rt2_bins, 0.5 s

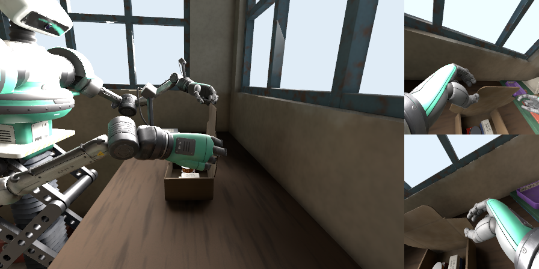R 598 -216 194, 33 83 -44, 94 -35 5, 26, tips 15 27 124, 24 67 125, 6 68 125, -10 40 66, -22 39 60. L 619 108 288, 11 -85 -51, -99 -10 -4, 26, tips 15 -26 124, 24 -68 125, 6 -67 125, -10 -40 66, -21 -39 60. Base. Camera 554 -697 360, 6 97 -25, 100 -5 2

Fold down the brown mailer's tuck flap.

0 128 128 128 128 128 128 187 128 128 128 128 128 128 128 128 128 128 128 128 128 128 128 130 119 126 123 143 111 184 128 128 128 128 128 128 128 128 128 128 128 128 128 128 128 128 128 128
